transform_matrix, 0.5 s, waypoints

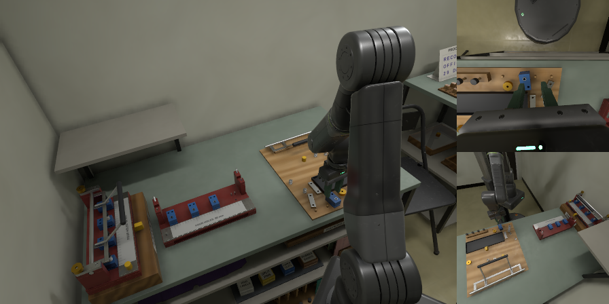R 238 -338 89, 1 0 -100, 52 85 1, 33. Base. Camera 107 386 851, 47 -62 -63, -84 -54 -10
matrix: -0.854 0.520 0.010 0.238 0.520 0.854 0.005 -0.338 -0.006 0.009 -1.000 0.089; gripper: 0.033
base: 0.000 0.000 0.000

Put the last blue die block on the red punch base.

matrix: -0.857 0.515 0.004 0.220 0.515 0.857 0.000 -0.353 -0.004 0.002 -1.000 0.069
